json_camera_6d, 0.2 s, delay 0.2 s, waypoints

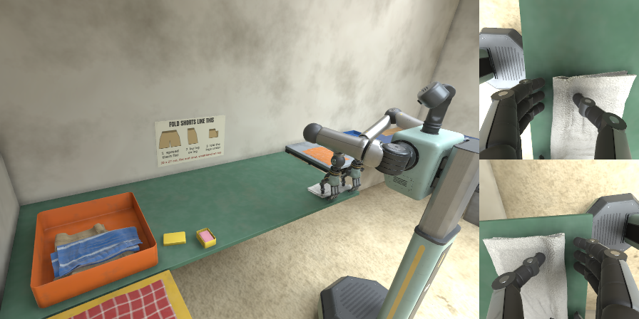R 700 176 1665, -11 88 47, 53 45 -71, 45, tips 0 -32 145, 23 31 147, 0 31 147, -23 31 147. L 531 212 1564, -11 88 46, -52 -45 73, 45, tips 0 31 144, 23 -31 147, 0 -31 146, -23 -31 147. Base. Camera 830, 7 -91 -42
{"right": {"position": [0.700, 0.176, 1.665], "rotation": [0.838, -0.171, 0.519, 0.535, 0.450, -0.715], "gripper": 0.045, "thumb": [0.000, -0.032, 0.145], "index": [0.023, 0.031, 0.147], "middle": [0.000, 0.031, 0.147], "ring": [-0.023, 0.031, 0.147]}, "left": {"position": [0.531, 0.212, 1.564], "rotation": [-0.848, 0.160, -0.506, -0.519, -0.449, 0.727], "gripper": 0.045, "thumb": [0.000, 0.031, 0.144], "index": [0.023, -0.031, 0.147], "middle": [0.000, -0.031, 0.146], "ring": [-0.023, -0.031, 0.147]}, "base": [0.000, 0.000, 0.000]}

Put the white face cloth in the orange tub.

{"right": {"position": [0.700, 0.185, 1.668], "rotation": [0.842, -0.170, 0.512, 0.527, 0.464, -0.712], "gripper": 0.046, "thumb": [0.000, -0.033, 0.145], "index": [0.023, 0.031, 0.147], "middle": [0.000, 0.030, 0.145], "ring": [-0.023, 0.031, 0.147]}, "left": {"position": [0.530, 0.219, 1.567], "rotation": [-0.847, 0.160, -0.506, -0.520, -0.448, 0.728], "gripper": 0.046, "thumb": [0.000, 0.034, 0.145], "index": [0.023, -0.030, 0.147], "middle": [0.000, -0.030, 0.146], "ring": [-0.023, -0.030, 0.147]}, "base": [0.000, 0.000, -0.001]}
